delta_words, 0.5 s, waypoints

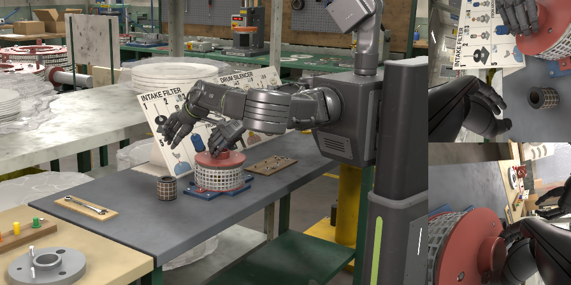R 26 498 1615, -44 83 33, -62 -1 -79, 52, tips 13 9 105, 19 74 106, 4 74 105, -10 67 102, -23 69 91. L -112 433 1472, -52 85 -8, 14 0 -99, 14, tips 13 -26 104, 17 -53 105, 3 -53 105, -10 -53 102, -23 -55 92. Base. Camera 614, 0 28 96, 100 -1 0

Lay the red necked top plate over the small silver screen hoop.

R right 1 down 12 near 1 close 15t503543485i499471495m500482496r500500500l500500500 L right 0 close 1t500500500i500500500m500499500r500500500 B500500500
